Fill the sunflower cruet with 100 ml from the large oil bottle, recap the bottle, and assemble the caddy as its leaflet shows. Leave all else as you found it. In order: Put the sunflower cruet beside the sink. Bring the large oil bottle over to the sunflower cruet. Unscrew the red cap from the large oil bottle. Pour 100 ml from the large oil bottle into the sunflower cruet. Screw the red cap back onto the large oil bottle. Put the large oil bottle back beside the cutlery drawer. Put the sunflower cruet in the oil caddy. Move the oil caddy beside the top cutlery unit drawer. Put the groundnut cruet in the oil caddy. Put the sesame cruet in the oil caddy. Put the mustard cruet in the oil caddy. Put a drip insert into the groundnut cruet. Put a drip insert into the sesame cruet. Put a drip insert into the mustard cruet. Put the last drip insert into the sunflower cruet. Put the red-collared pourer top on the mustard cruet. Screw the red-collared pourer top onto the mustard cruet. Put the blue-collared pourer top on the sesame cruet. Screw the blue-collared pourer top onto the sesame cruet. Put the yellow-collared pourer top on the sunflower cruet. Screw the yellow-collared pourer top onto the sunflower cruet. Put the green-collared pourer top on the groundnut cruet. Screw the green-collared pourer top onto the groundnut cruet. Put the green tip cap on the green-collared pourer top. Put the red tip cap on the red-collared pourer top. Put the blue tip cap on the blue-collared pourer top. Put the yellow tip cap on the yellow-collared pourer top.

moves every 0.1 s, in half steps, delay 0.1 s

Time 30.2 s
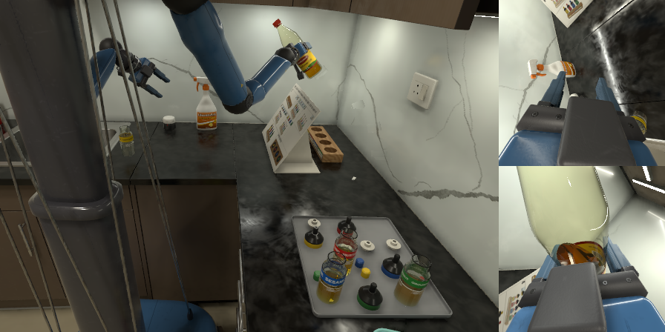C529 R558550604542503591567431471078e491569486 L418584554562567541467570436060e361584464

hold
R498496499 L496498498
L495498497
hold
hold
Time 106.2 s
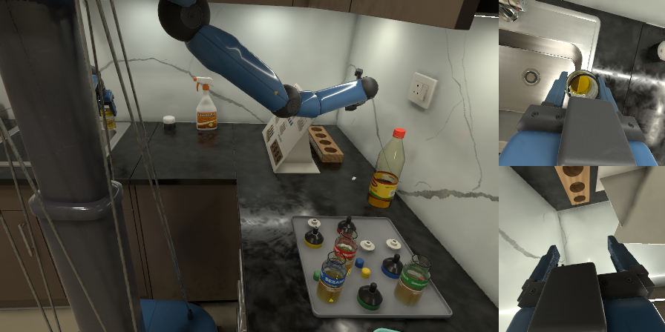C529 R596594556495551586400501494094e527568471 L342625589496587550600500509053e351594482

R500540500e500540500 Le499534511
R500540500e500540500 Le498534513
R500542500e500540500 Le498534513
R500542500e500540500 Le499532515
R501544498e500540500 Le499532515
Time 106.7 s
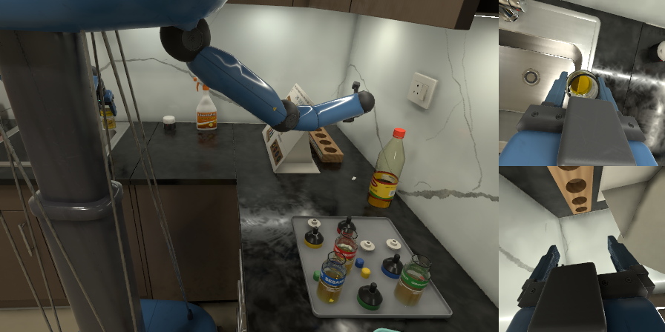C529 R596605557495551586400500494094e527577471 L342625589496587550600500509053e351602485

R499544497e500540500 Le499532515
R499540497e500540500 Le499530515
R500538500e500538500 Le498530517
R500538500e500540500 Le498530517
R500538500e500540500 Le497530519
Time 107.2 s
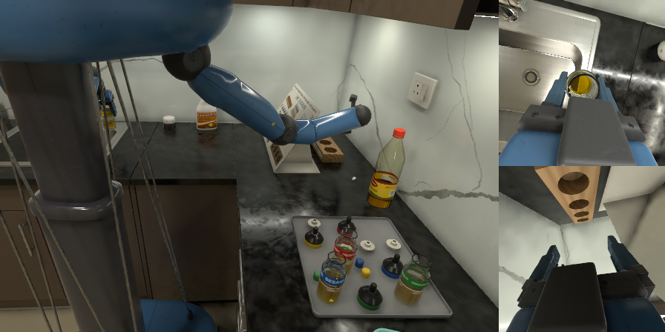C529 R596617556495550586400500494094e527588471 L342625588496587550600500509053e350611488

R500538500e500540500 Le497528519
R501538498e500540500 Le497528519
R501534498e500540500 Le499528520
R501532498e500540500 Le499528520
R500528500e500538500 Le499526520
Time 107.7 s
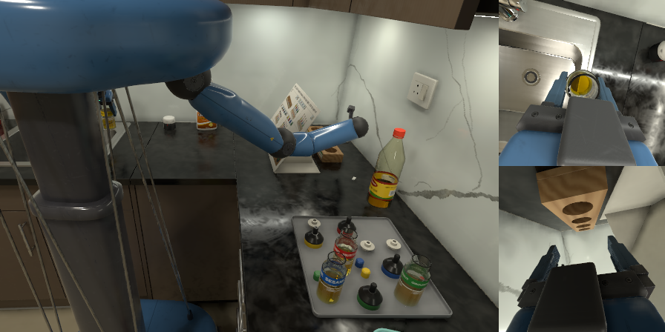C529 R596627556495550586400501494094e527600471 L342625588496587550600500509053e350619493

R498526499e500532500 Le498520517
R498524499e500526500 Le498516513
R498522499e500520500 Le499512511
R501518498e500516500 L501500498e500510509
R501514498e500514500 Le499508506
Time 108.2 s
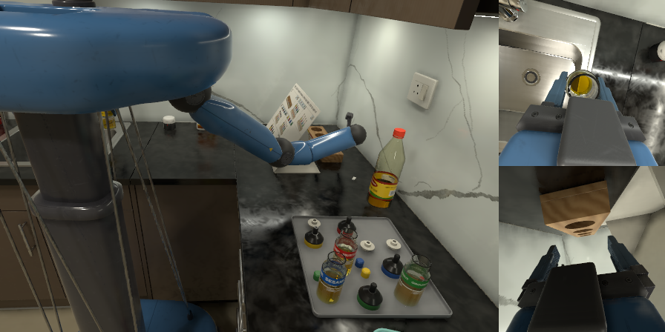C529 R596635556495551586400501494094e527609471 L342625588496587550600500509053e350625498

R500510500e500512500
R500506500
hold
hold
L499500497
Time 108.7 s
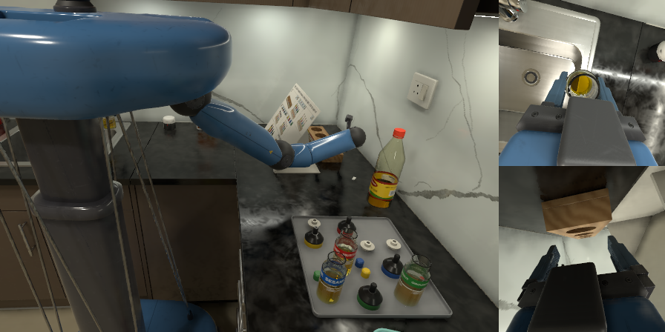C529 R596636557495550586400501494094e527610471 L342625589496587550600500509053e350626499

hold
hold
R496504498502500501500
R493508501
R494514508
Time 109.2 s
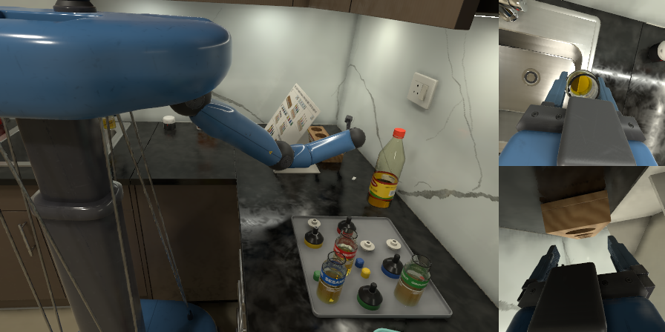C529 R595637557495550587400500494094e526611471 L342625588496587550600500509053e349626499

R495520518
R498526521
R500530518
R499534511
R500534504
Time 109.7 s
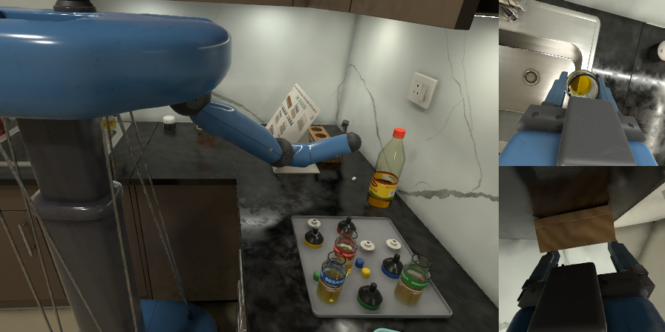C529 R595645561495550587400501494094e527609474 L342625588496587550600500508053e350626499

R497532501499500502500
R498540499498500504490
R497542501498500504490
R497542501496500504490
hold
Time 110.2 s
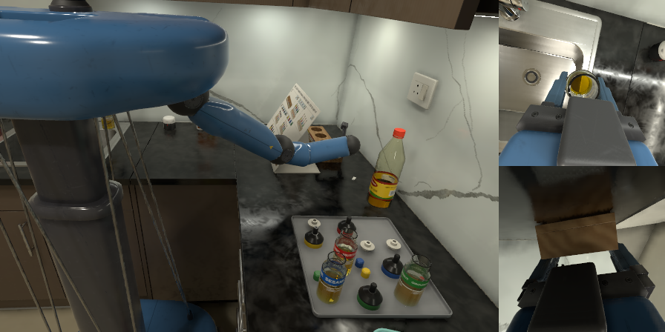C529 R595645561496548587400502494094e528607474 L341625588496586550600500509053e349626498

hold
hold
R497530501
R497518501
R497508501
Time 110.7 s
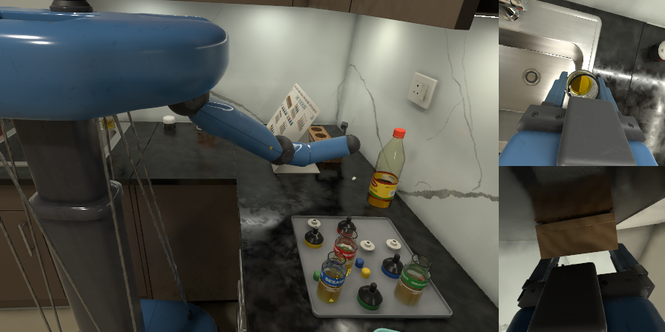C529 R595645561496549587400502494094e528608474 L341625588496587550600500509053e349626499

R497502501
R497500501
hold
R497504501500500504490
hold
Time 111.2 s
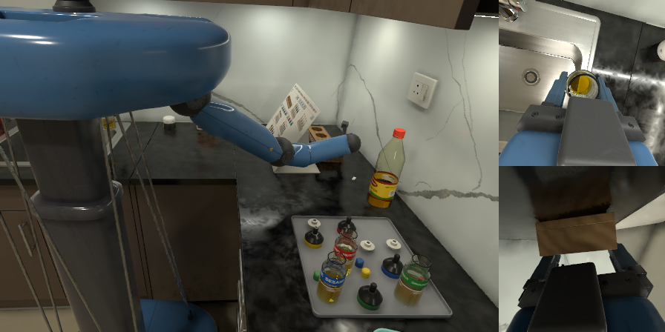C529 R595644561495550586400502494092e527609474 L342625588496587550600500508053e350626499

hold
hold
hold
hold
R496498503502500505500
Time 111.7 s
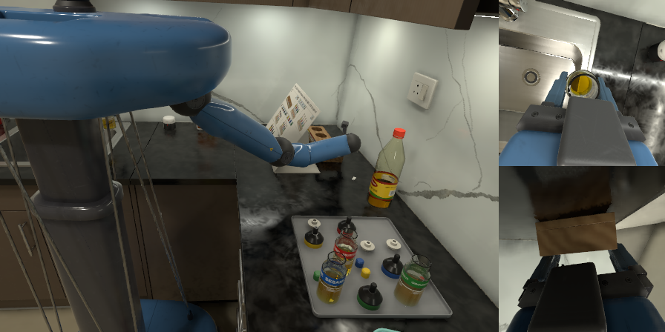C529 R595644561495550586400502494092e527609474 L342625588496587550600500509053e350626499

R496490503
R496480503504500504500
R497472501
R498472499
R499476497
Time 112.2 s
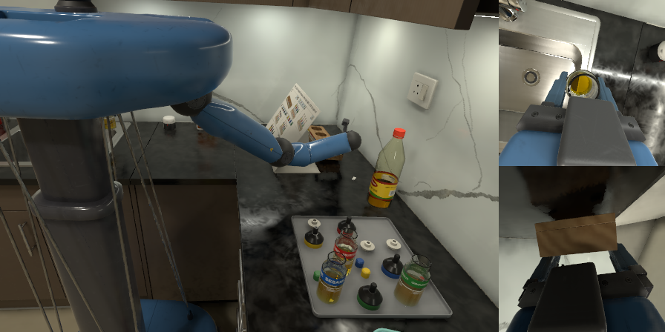C529 R595641562495550587400500494092e527609474 L342625589496587550600500509053e349626499

R500480496
hold
hold
hold
R500496478
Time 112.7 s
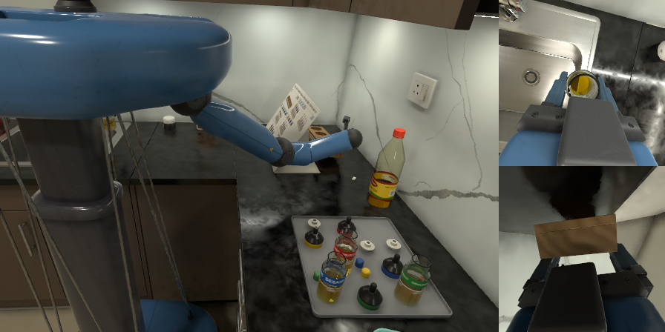C529 R595639562494549587400500494092e527609474 L342625589496587550600500509053e349626499

R500498455
R501500440
R501500436
R504500435
R502502438
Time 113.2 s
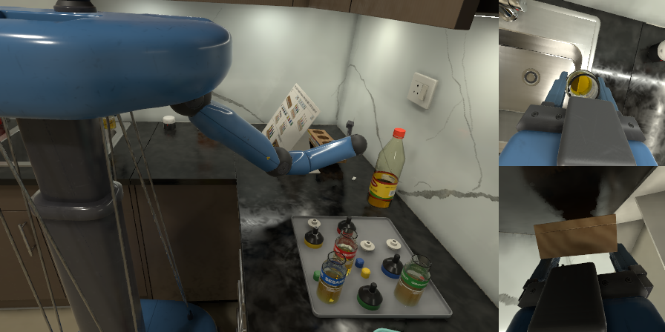C529 R595639548494548588400500494092e525615467 L342625588496587550600500509053e349626499

R502504443
R501506449
R501512462
R500520478
R501522489496500500500
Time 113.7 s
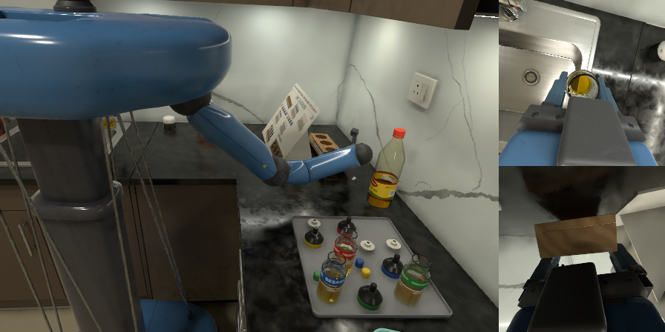C529 R596642536494547588400500494092e523619460 L342625588496587550600500509053e349626499

R500518496496500500510
R499510497
hold
hold
hold
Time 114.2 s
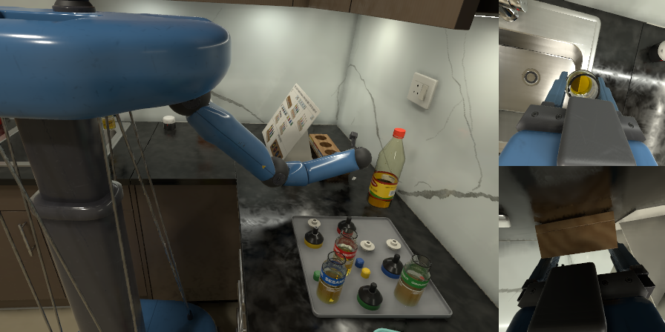C529 R595644535495548587400501494094e522620459 L342625588496587550600500509053e349626499

hold
hold
hold
hold
hold
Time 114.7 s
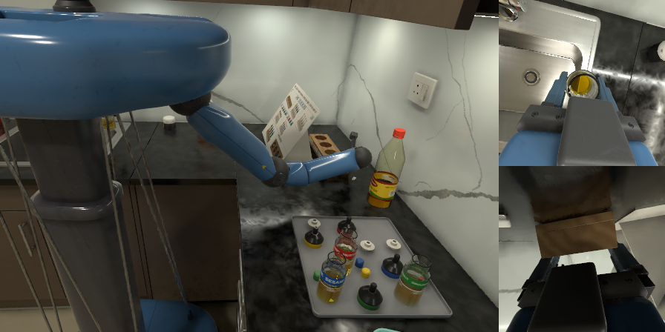C529 R595645535495549587400500494094e523620460 L342625588496587550600500509053e349626499

hold
hold
R501500516495500502500
R499498533490498502500
R495498549493498501500
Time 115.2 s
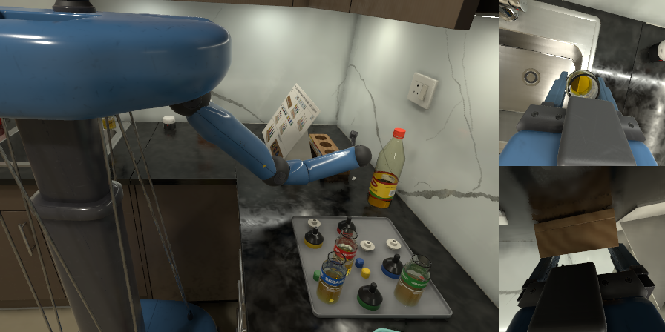C529 R596644537494551586400500493094e523619460 L342625588496587550600500508053e350626499

R495500554494500499500
R495500554494500499500
R495500554496500500500
R495500554496500500500
R495502549496500500500
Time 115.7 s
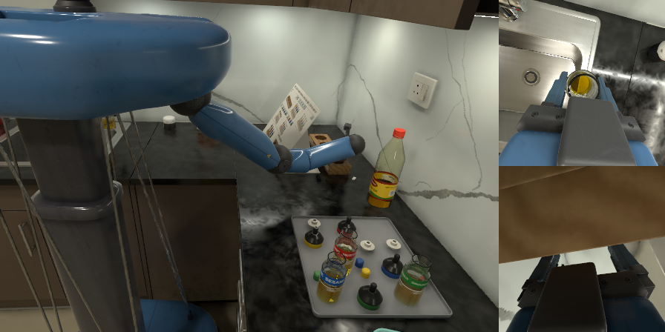C529 R594645552493556583400499493094e525613469 L342625588496587550600500509053e350626499

R498504535
R499506520498500499500
R500506509
hold
hold
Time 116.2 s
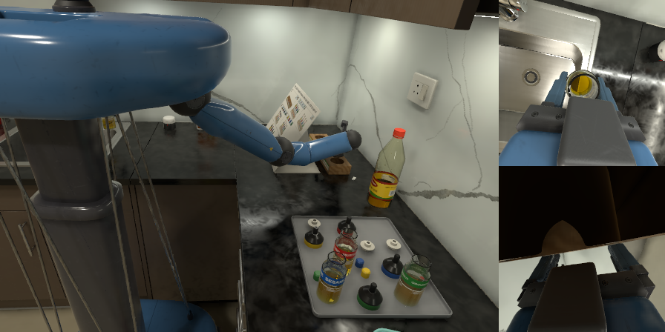C529 R594645559493558581400499492094e527609474 L342625588496587550600500508053e350626499

R500506504500502500490
R500506504500502500490
R501506503501500498490
hold
R498508504499500497490
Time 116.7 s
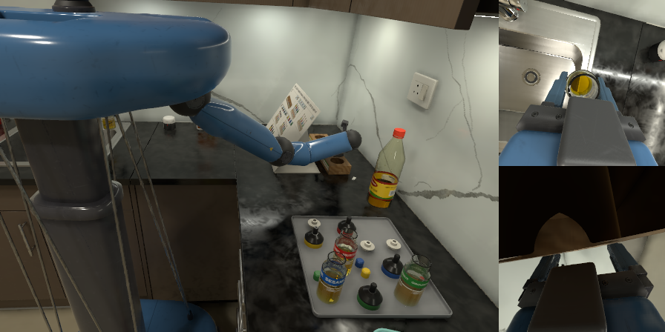C529 R594645559493557582400498493092e527609474 L342625588496587550600500508053e350626499

R498508504499500497490
R500510504500500500490
hold
hold
R500508504
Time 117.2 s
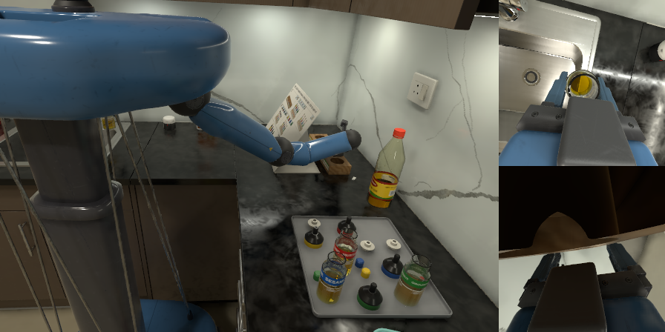C529 R594645559494557582400500492090e527609474 L341625588496587550600500509053e349626499

R500500504e497496501 L504490502e499492502
R500486504e497480501 L502476501e499478502
R501468503e499466502 L502462501e499464502
R500446500501500498500e500460500 L498452499e500456504
R498436495e499462497 L496450496e500454504
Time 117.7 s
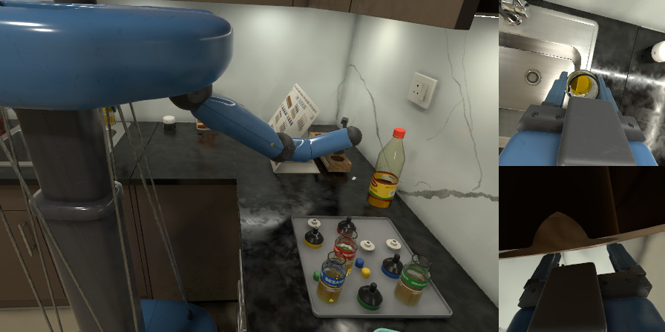C529 R594641560493558581400499493090e527605475 L342619589495587550600500509053e349622499

R498442495e499460497 L496454496e499458502
R499452497e501460498 L499456497e499460502
R500456500e500462500 L500460500e500460500
R500456500e498462499 L500460500e500460500
R499456497e499462497 L499460497e500460500
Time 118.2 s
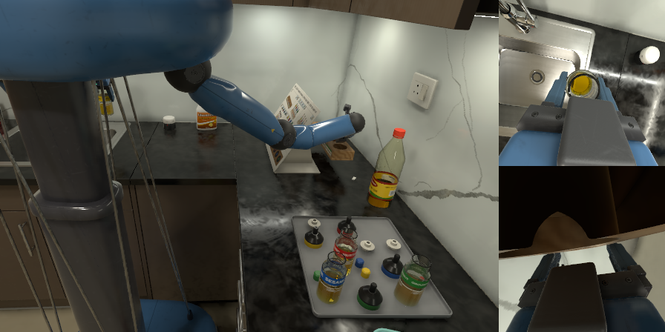C529 R594627559494558581400500493090e527592474 L342606589496587550600500509053e349608500

R497454496e501460498 L497458496e500460500
R497458496e501460498 L497462496e501460498
R499466497e501460498 L497470496e501464494
R499482497e500476500 L499484497e501480494
R499494497502500501500
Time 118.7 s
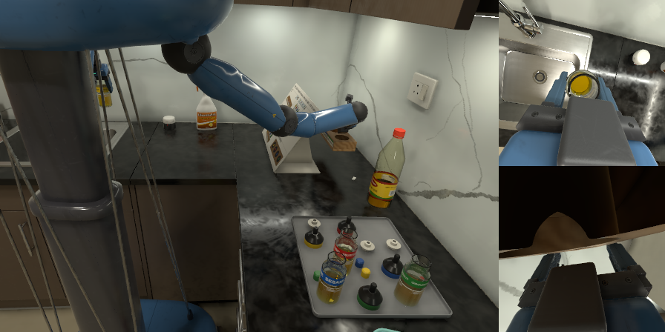C529 R594619559494558581400500493090e527581474 L342597589496587550600500509053e349598499

hold
hold
hold
R497466496503500499500
R498438495
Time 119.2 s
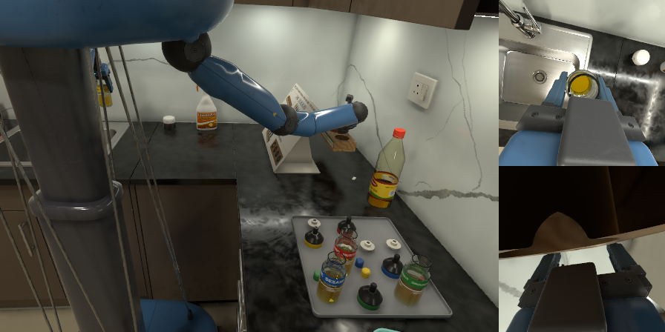C529 R594619559493558581400499493090e527582474 L342598589496587550600500509053e350599499

R498418495
R497408496503500499500
R497398496
R497396496503498499500
R499396497
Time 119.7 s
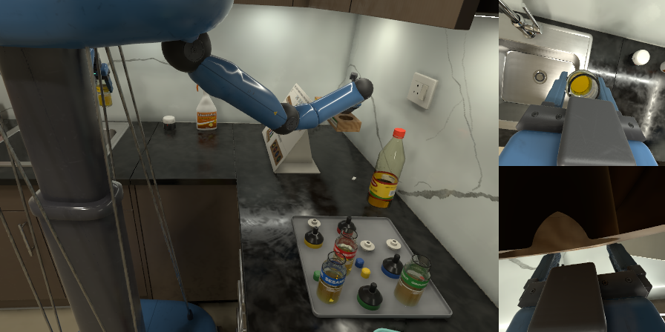C529 R594595559494558582400500493090e527580474 L342597589496587550600500509053e350599499

R495398497502498501500
R482400495502496501500
R464406495503494499500
R440424494503492499500
R420444495503492499500
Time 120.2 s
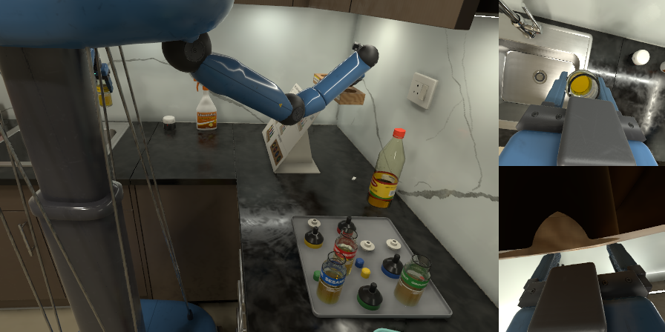C529 R586568558490558581401500488090e531574477 L342597589496587550600500509053e350599499

R406466495502490501500
R400484494502488501500
R397494495502488501500
R398498493502488501500 L499498497
R398498493502488501500
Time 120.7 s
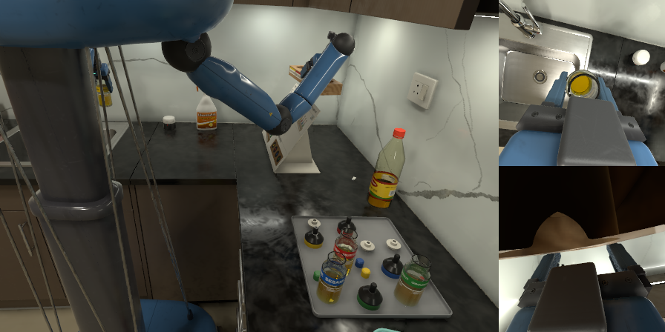C529 R562564557484558580402500480090e523583478 L342597589496587550600500509053e350599499

R396498493502488501500
R395502494502488501500
R397506495502486501500
R396514497502482501500
R395522499502480501500
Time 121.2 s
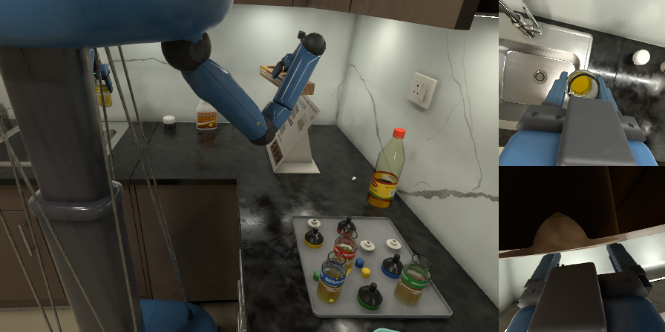C529 R534565556475558578405500469090e511593479 L342598589496587550600500509053e350599499

R396532502502478501500
R400542503502474501500
R402550504502470501500
R406556504500470500500
R411558504500470500500
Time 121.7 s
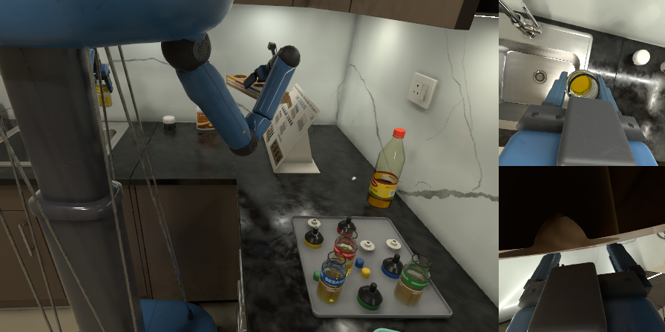C529 R506577557457557569415501447090e497602478 L342598589496587550600500509053e350599499

R411558504502468501500
R411556504502470501500
R412554505499472502500
R412550505500470500500
R411548502502470501500
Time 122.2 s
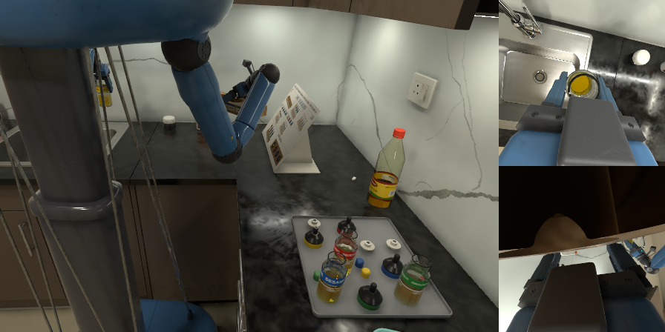C529 R478596560437558552437501422090e482609474 L342598589496587550600500509053e350599499

R411546502502474501500
R413544503502474501500
R412540501499474502500
R414538502499474502500
R417536501502474501500
